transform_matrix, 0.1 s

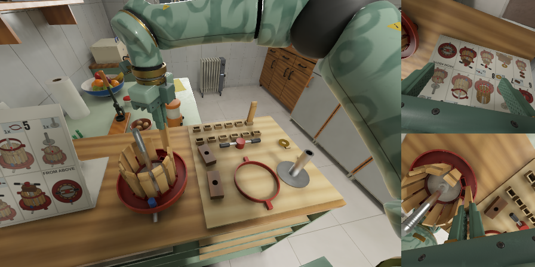R 500 -3 1061, -2 1 -100, 81 -58 -2, 6. L 382 357 1142, 17 0 -99, 0 100 0, 110. Base. Head -16 43. Camera 171 -22 1317, 70 -20 -69, -27 -96 0
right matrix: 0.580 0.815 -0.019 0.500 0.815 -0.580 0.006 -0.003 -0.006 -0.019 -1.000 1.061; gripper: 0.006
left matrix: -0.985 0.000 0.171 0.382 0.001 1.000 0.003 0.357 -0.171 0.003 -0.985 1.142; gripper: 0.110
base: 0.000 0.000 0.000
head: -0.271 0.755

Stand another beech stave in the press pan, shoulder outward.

right matrix: 0.558 0.830 -0.017 0.498 0.830 -0.558 0.014 0.015 0.002 -0.022 -1.000 1.049; gripper: 0.000
left matrix: -0.985 0.000 0.171 0.382 0.001 1.000 0.002 0.356 -0.171 0.002 -0.985 1.142
